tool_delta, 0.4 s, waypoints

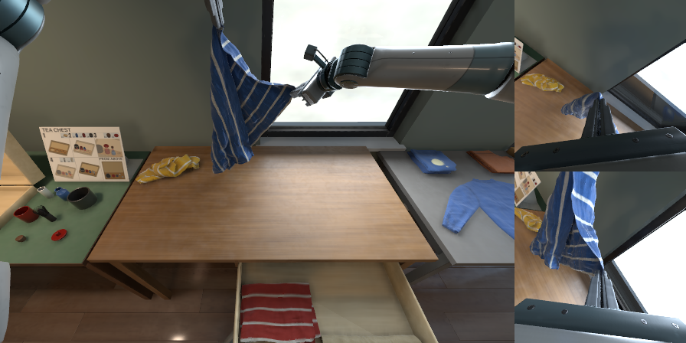R 131 282 659, -31 55 78, 63 -49 60, 2. L -111 85 677, 0 79 61, 69 -44 57, 3. Base. Head 0 45. Camera 1579, 0 71 70, 100 0 0

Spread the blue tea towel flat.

R521541468504488479498 L509478509500500536502 B500500500 E500499
